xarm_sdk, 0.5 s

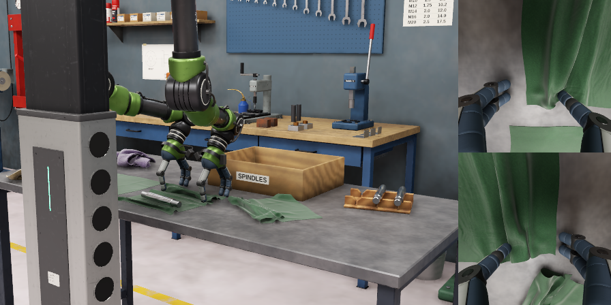R 349 -107 16, 0 0 -100, 100 -7 0, 75, tips 0 -46 146, 12 46 147, -12 46 147. L 376 89 18, 1 0 -100, -100 7 -1, 75, tips 0 46 145, 12 -46 147, -12 -46 147. Base. Camera -1028 -1197 458, 79 59 -17, 60 -80 0
right.set_servo_cartesian([348.7, -106.5, 16.5, 179.8, -0.1, 86.2])
right.set_gripper_position(507)
right.move_thumb(0.0, -46.1, 145.7)
right.move_index(11.5, 46.1, 146.6)
right.move_middle(-11.5, 46.2, 146.5)
left.set_servo_cartesian([376.5, 88.5, 17.5, -179.4, 0.1, -93.9])
left.set_gripper_position(505)
left.move_thumb(0.0, 45.8, 145.4)
left.move_index(11.5, -46.1, 146.5)
left.move_middle(-11.5, -46.3, 146.6)
base.move(0.0, 0.0, 0.0)

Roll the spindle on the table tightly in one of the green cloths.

right.set_servo_cartesian([350.3, -106.2, 21.2, 177.6, 0.1, 86.3])
right.move_thumb(0.0, -46.4, 146.5)
right.move_index(11.5, 46.8, 146.6)
right.move_middle(-11.5, 46.5, 146.5)
left.set_servo_cartesian([377.5, 88.6, 21.6, -177.4, 0.2, -93.9])
left.move_thumb(0.0, 45.4, 146.1)
left.move_index(11.5, -46.7, 146.3)
left.move_middle(-11.5, -46.7, 146.6)
